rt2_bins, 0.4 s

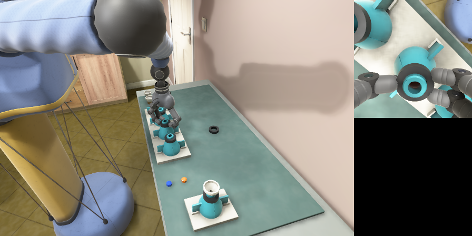R 585 -180 93, 0 -1 -100, -71 71 -1, 38, tips 0 -30 159, 15 31 160, -15 30 160. Base. Camera 551 -953 668, 9 81 -58, 99 -16 -6

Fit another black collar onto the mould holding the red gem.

0 128 128 127 128 128 128 185 128 118 131 128 137 130 128 135 130 128 128 128
